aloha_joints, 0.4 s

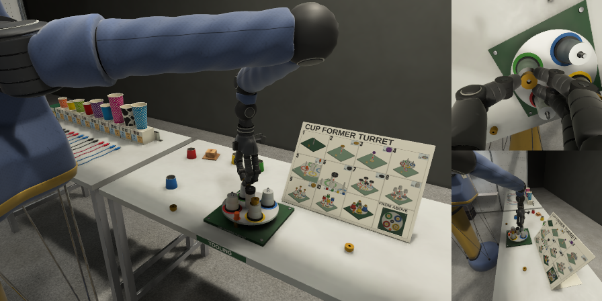R joints 99 55 -121 111 -67 -3 -98, 667 -389 124, -1 -1 -100, -48 -88 1, 17, tips 0 -19 176, 15 20 178, -15 20 178. Torso joints 838. Base. Camera -248 -944 710, 75 53 -40, 57 -82 -2
[1.735, 0.965, -2.118, 1.933, -1.165, -0.060, -1.710, 0.11, 0.000, -0.019, 0.176, 0.015, 0.020, 0.178, -0.015, 0.020, 0.178, 0.838, 0.000, 0.000, 0.000]

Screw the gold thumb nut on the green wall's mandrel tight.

[1.687, 0.977, -2.053, 1.920, -1.196, -0.072, -0.938, 0.01, 0.000, -0.008, 0.172, 0.015, 0.011, 0.175, -0.015, 0.011, 0.175, 0.841, 0.000, 0.000, 0.000]
